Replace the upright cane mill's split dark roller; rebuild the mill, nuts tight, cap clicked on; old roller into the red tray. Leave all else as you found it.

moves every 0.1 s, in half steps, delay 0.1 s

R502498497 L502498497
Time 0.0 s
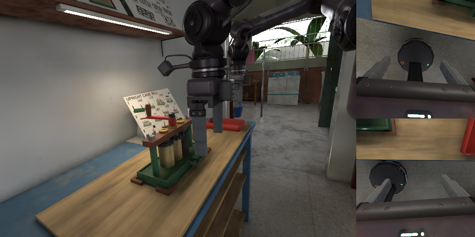C515 R563540440500600500544500590110e632447422 L514536335500600500544500590110e522420272

R502494497 L501494496
R502482497e494482501 L500482497e499486504
R500466497e494466501 L501468498e498468506
R501452496e496458502 L502456497e499460504
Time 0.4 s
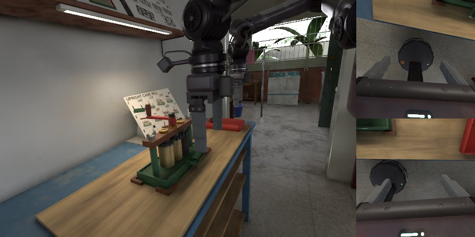C515 R563537440500600500544500590110e632446422 L514533335500600500544500590110e522419271

R502448497e497456500 L501450496e501458498
R502450497e496456499 L501450496e501458498
R502458497e494458501 L502458497e499462504
R502460497e494460501 L501462498e498462506
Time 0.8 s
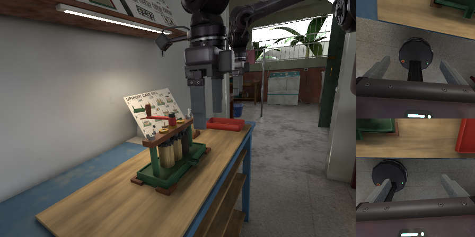C515 R563527440500600500544500590110e633436422 L514523335500600500544500590110e523409270

R501460498e494460501 L500462497e498462506
R501458498e494460501 L500460497e498462503
R502462497e496460502 L502462497e496464505
R502470497e495464504 L502470497e494466511
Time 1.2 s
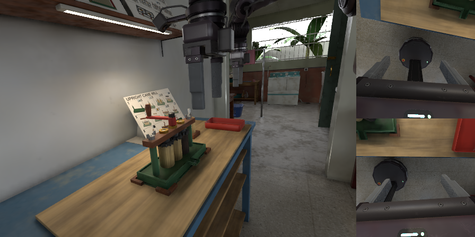C515 R563517440500600500544500590110e632425422 L514513335500600500544500590110e523398271

Re494480505 Le494480511
R501496496
hold
hold
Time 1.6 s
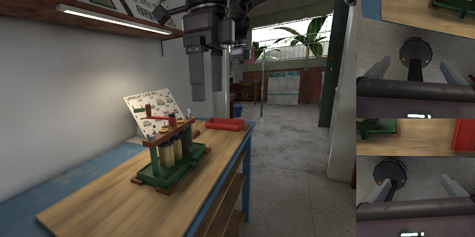C515 R563516440500600500544500590110e632423422 L514512335500600500544500590110e522396272

R502496497
hold
B504495499
B511485496
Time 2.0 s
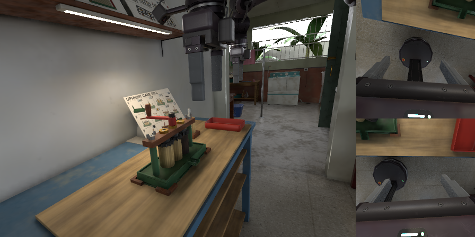C515 R563515440500600500544500590110e632423422 L514512335500600500544500590110e522396272

B519473494
B526464492
B532457490
B534452488
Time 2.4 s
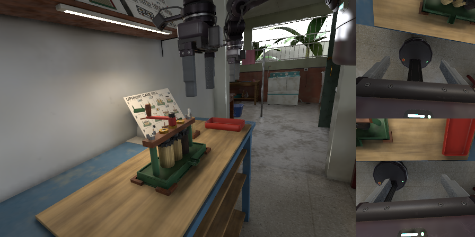C515 R563515456500600500546500589110e631423435 L512512352500600500546500589110e519396286

B534451488
B533454489
B530460490
B524467492
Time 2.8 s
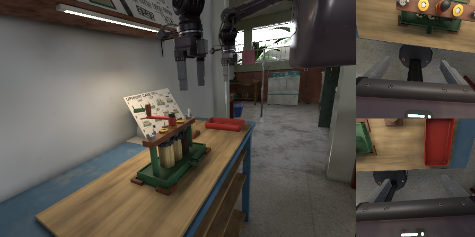C515 R565516485500600499549500587110e633423459 L510512383500600500549500587110e515395315

B517476495
B509487497
hold
hold
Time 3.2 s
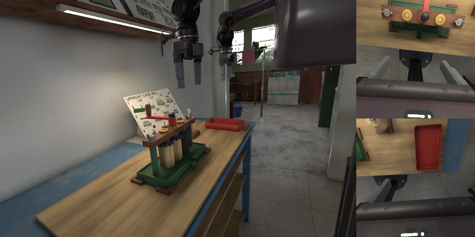C515 R566516496500600499550500586110e634423472 L509512395500600499550500586110e513395329

hold
hold
hold
hold
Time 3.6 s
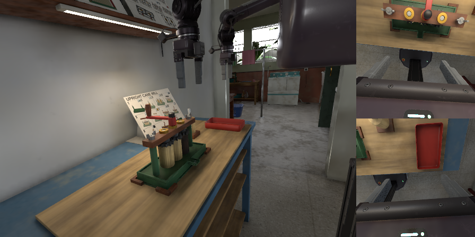C515 R566515494500600500550500586110e634423472 L510512393500600500550500586110e513395329

hold
hold
hold
hold
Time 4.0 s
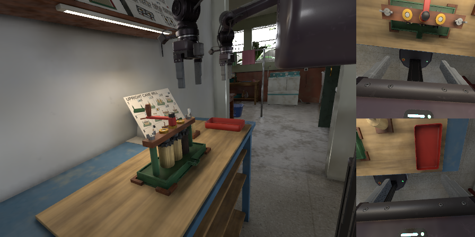C515 R566516495500600500550500586110e634423472 L510512394500600500550500586110e513395330

E509502
E532509
E563518
E586525
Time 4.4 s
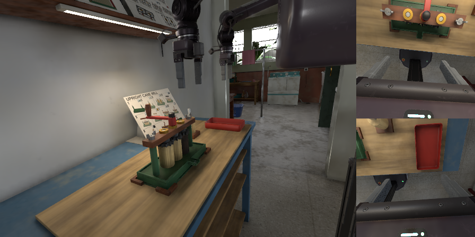C515 R566516495500600500550500586110e633423472 L510512394500600500550500586110e513396330

E591527
E574522
R502498496
hold
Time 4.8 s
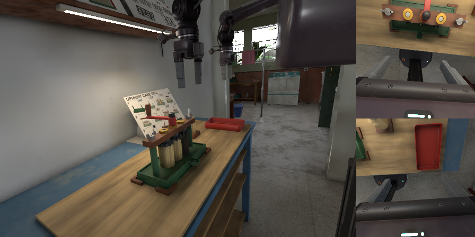C515 R566515495500600500550500586110e634423472 L510512393500600500550500586110e513395330

hold
hold
hold
hold
hold
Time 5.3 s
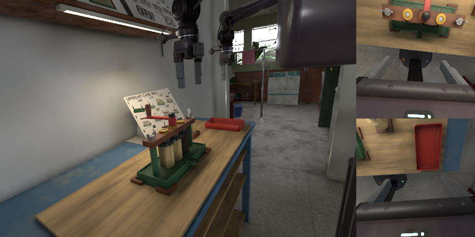C515 R566516495500600500550500586110e633423472 L510512394500600500550500586110e513396330

hold
hold
R503498498498502501500
R507500496498504501500
R509500495499506503500
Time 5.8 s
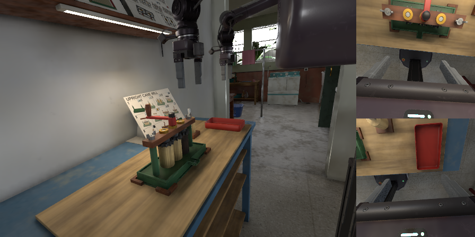C515 R566516495500600499551501586110e634423472 L510512394500600500550500586110e513395330

R509502495498506504500
R510504494496506505500
R511504491496508505500
R510506489496510505500
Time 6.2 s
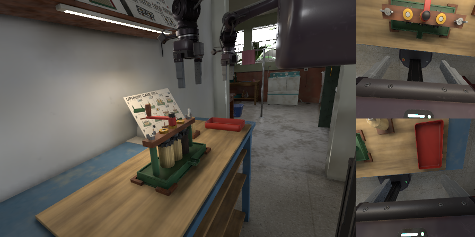C515 R568517494496600496556505583110e639427472 L510512394500600500550500586110e513396330

R508508486494510506500
R504510484492510507500
R502512480491510508500
R500514477489510509500e520534502
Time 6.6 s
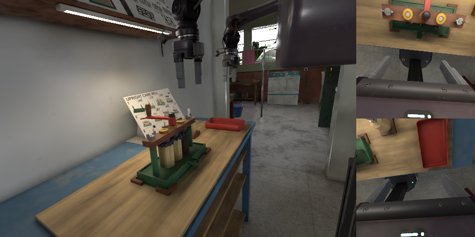C515 R569520491490599491562513577110e643431471 L510512394500600500550500586110e513396330

R495514473489510509500e519540505
R491516468489508509500e517544506
R485516462487506510500e511544507
R479516457487504510500e510548508
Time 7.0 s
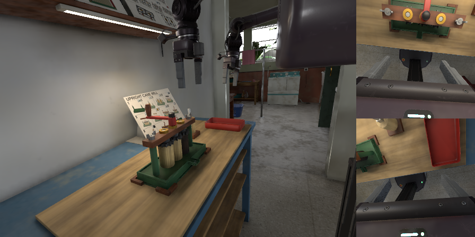C515 R567523486484597484565523572110e647437472 L510512394500600500550500586110e513396329

R473514453487502510500e502552511
R468514449484500509500e496552514
R463510445484498509500e490550515
R459506443486498508500e484546516
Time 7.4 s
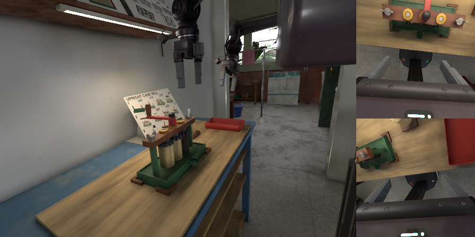C515 R560527474476593472564537568110e647450474 L510512394500600500550500586110e513396330

R457504439488494507500e476544519
R456502437490492506500
R458498436491490505500
R460494435493488504500e463530520
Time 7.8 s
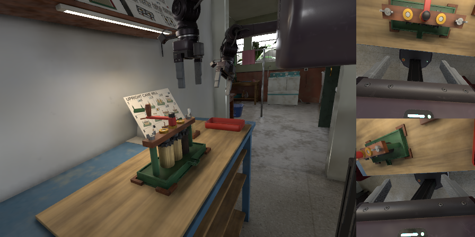C515 R551528463473589464559545567110e643457477 L510512394500600500550500586110e513396330

R461490437495486503500e458524520
R465490440497486502500e454512520
R469490444498486501500e450502518 Le500502504
R476488447502484499500e450494518
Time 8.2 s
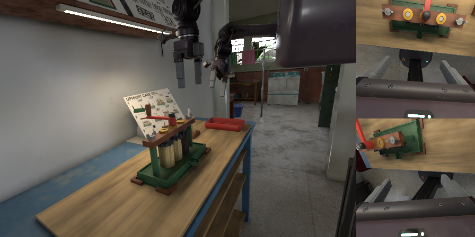C515 R543526450476588458551548571110e634461481 L510512394500600500550500586110e513395330

R482488453505484497500e447490517
R486488460508484498500e451482515
R490490467510486497500e453476511
R495492473511488496500e455472506
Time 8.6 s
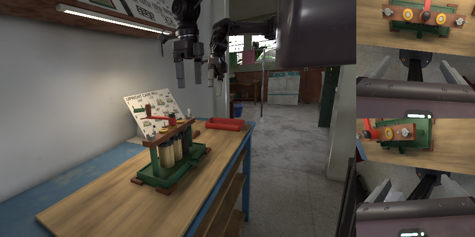C515 R538524441483590459542544579110e624459484 L510512394500600500550500586110e513395330

R500492479513488495500e460466507
R503492489515490494500e463460503
R504494495516492495500e467460499
R505494501518494494500e471456498
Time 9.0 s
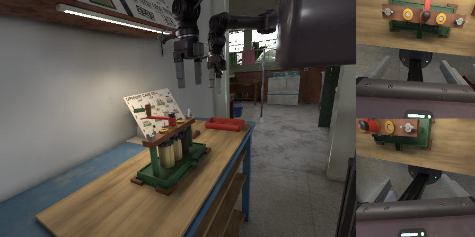C515 R538523438490594468537534586110e615451485 L510512394500600500550500586110e513395330

R509492507518494494500e471456494
R509492511518496494500e477458493
R509494516518498494500e482458492
R510492517516498495500e481460488
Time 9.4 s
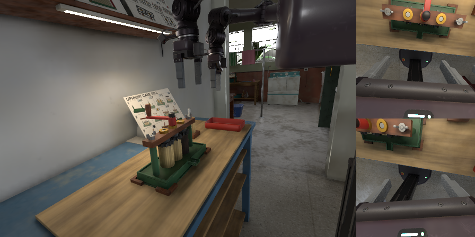C515 R540522440495598480535520591110e610442484 L510512394500600500550500586110e513395330

R510490517516500495500e488462491
R510492517514502496500e487468489
R509492516512500497500e491470489
R509492516512500497500e491472489
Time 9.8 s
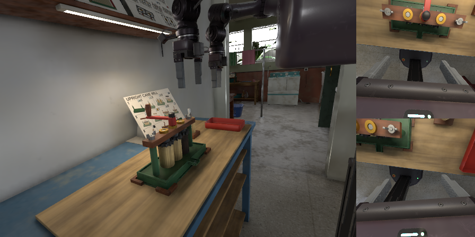C515 R542520445498600492536508593110e608432481 L510512394500600500550500586110e513395330

R508492514510502497500e492476491
R506492510508502498500e493482492
R505494509506500499500e493486492
R505496504504500500500
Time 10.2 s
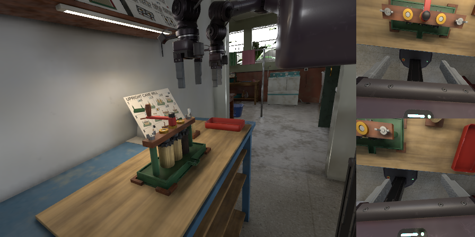C515 R543519448500600498537502593110e607429480 L510512394500600500550500586110e513395330

hold
R501498497
hold
R501498497
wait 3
R501498495
R501496495
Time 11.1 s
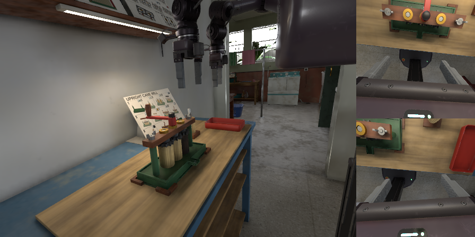C515 R543518449500600500537500593110e608428479 L510512394500600500550500586110e513395330

hold
hold
hold
hold
L502500499500496500500
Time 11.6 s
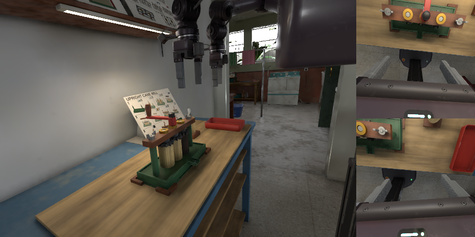C515 R543518449500600500537500593110e608428479 L510512394500600500550500586110e513395330

L500500500500492500500
L498498501500488500500
L498498501501482502500
L498500501503478501500
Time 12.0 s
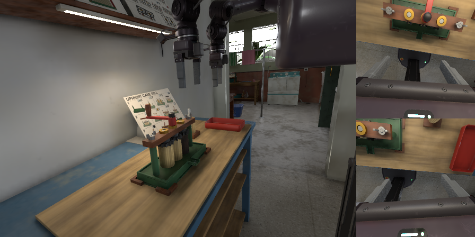C515 R543518449500600500537501593110e608428479 L509512394500600500542500591110e512396330

L498500504502474499500
L497500506500468500500
L495500507501464502500
L495498507503460501500e494506506
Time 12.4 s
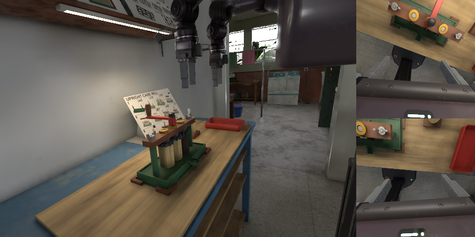C515 R543518449500600500537500593110e608428479 L508512396500600500522500597110e511397331

L495498507503454501500e494506506
L495500507503450501500e489510509
L494500510503448501500e487512510
L493500511503444501500e487514510
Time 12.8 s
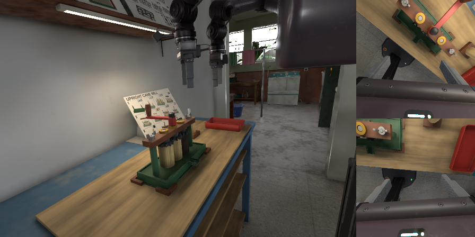C515 R543518449500600500537501593110e608428479 L507512399499600502486498599110e509399332

L493500511502440499500e484514509
L493500511503438498500e484514509
L493500511504434500500e484516509
L491500512504432500500e484518509
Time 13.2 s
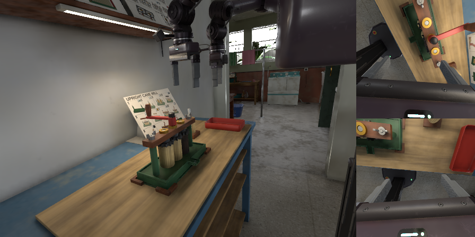C515 R543518449500600500537501593110e608428479 L505512402498600503437496578110e505402333

L490500511503430498500e484518509
L490500511503426498500e484518509
L492500510503424498500e485518511
L490502511503424498500e485518511
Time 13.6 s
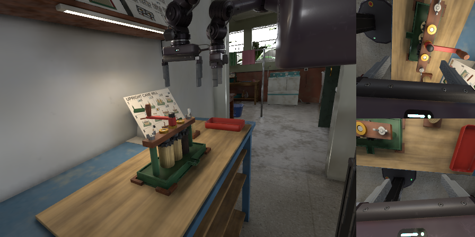C515 R543518449500600500537500593110e608428479 L503513405498600504408496539110e503405334

L489502509502422496500e485520511
L491502508502420496500e484520509
L491502508503420498500e484520509
L491502508503422498500e484520509
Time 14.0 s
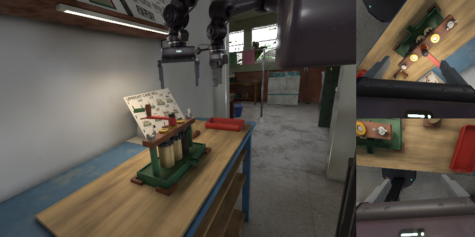C515 R543518449500600500537501593110e608428479 L500513408497600505404499471110e498409336

L490502506502422496500e484522509
L489502504501422497500e487522510
L489502504501422497500e487520510
L490504503502424496500e489520509
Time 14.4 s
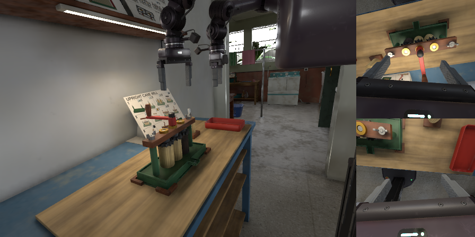C515 R543518449500600500537500593110e608428479 L498514410497600504432501427110e496413337

L492504502502426496500e488520507
L491504501501428497500e489520509
L491504501501430497500e489520509
L490504499501432497500e491520508
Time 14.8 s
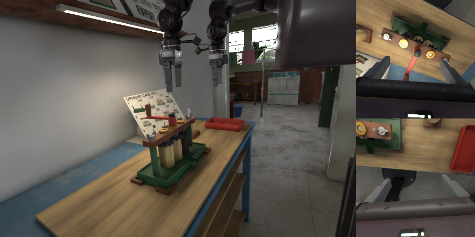C515 R543518449500600500537500593110e608428479 L495515411498600503482503402110e493417338

L490504499501434497500e491518508
L492504498499438498500e491518508
L494504497499442498500
L495504496499446498500
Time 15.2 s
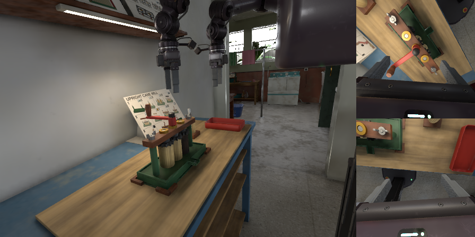C515 R543518449500600500537501593110e608428479 L493517411498600502537503407110e491422339

L494502497501450497500e496512505
L494502497499454498500
L495502496499458498500
L498504497499464498500
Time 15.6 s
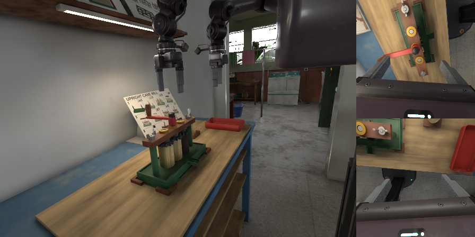C515 R543518449500600500537500593110e608428479 L492517411499600501565501424110e490423339

L497504495499468498500
L498502497500472500500
L498500497500478500500
L500500496500484500500
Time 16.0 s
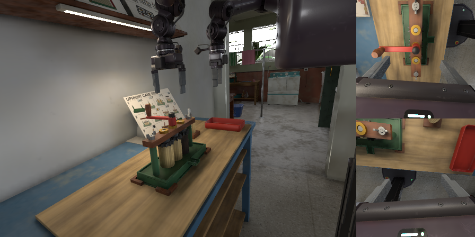C515 R543518449500600500537501593110e608428479 L491518411500600500582500443110e488426339

L500500496500488500500
Le504498507
L501498497500498500500
hold
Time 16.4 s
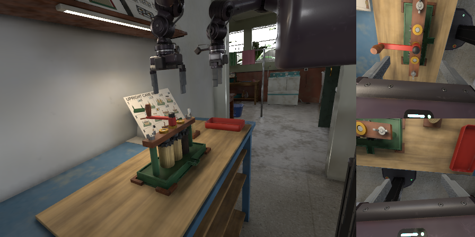C515 R543518449500600500537500593110e608428479 L490518411500600500585500447110e488426339

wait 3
L501500495
hold
L501498495
hold
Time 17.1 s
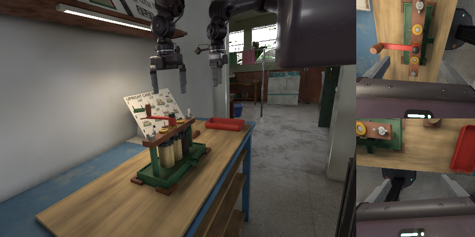C515 R543518449500600500537501593110e608428479 L491518411500600500585500447110e488426339

hold
hold
R494498501502500499460
R485498506502500499460
R470500515500500500460
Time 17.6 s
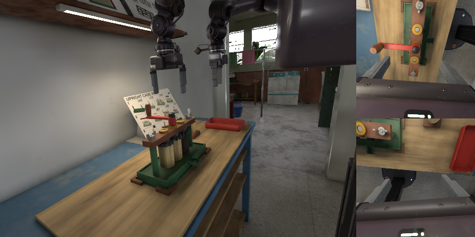C515 R542518449500600500537500593110e606427479 L491518411500600500585500447110e488426339

R456500524
R452498528500500500460e460488491
R453498527500500500464
R466498517
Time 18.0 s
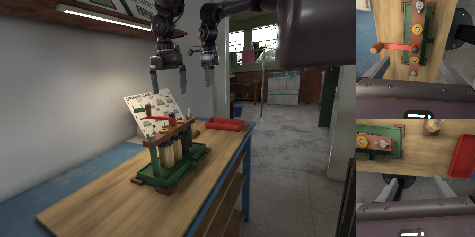C515 R534518454501600500537500593072e600426478 L491518411500600500585500447110e488426339

R482498508
R492496502
hold
hold
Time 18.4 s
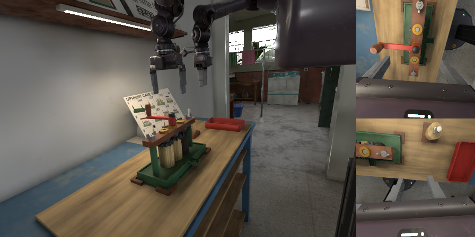C515 R529518458500600499537500593050e597425477 L491518411500600500585500447110e488426339

hold
hold
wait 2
L502510496500500500460
L502526496500500500460
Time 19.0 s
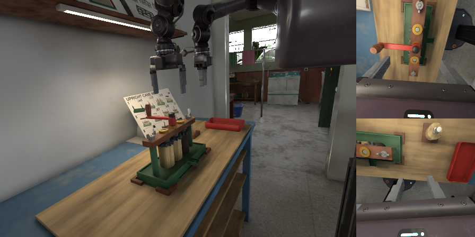C515 R529518458500600499537500593050e597425477 L491518411500600500585500447110e488427339

L502546496500500500460
L501560497
L501558497500500500460
L501546497500500500460
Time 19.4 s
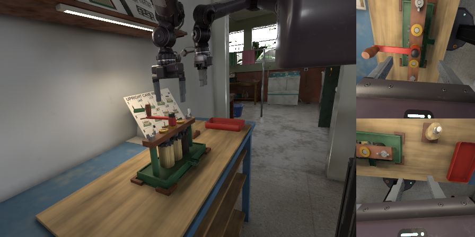C515 R529518458500600500537500593050e597425477 L491528411500600500585500447090e487431341

L502536496
L502532496
L500526496
L500522496e500510507
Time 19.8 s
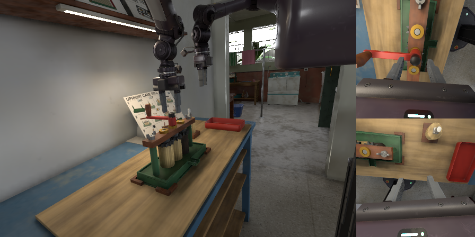C515 R529518458500600499537500593050e597425477 L491537411500600499585500447050e485437343

L501512497e501504506
Le502500503
hold
L502498496500500500460
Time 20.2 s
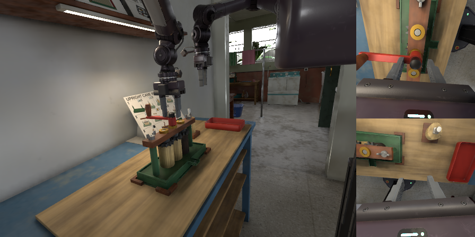C515 R529518458500600499537500593050e597425477 L491540411500600499585500447050e486438344

L502498496502500499460
L501498497502500499460
hold
L501500497500500500460
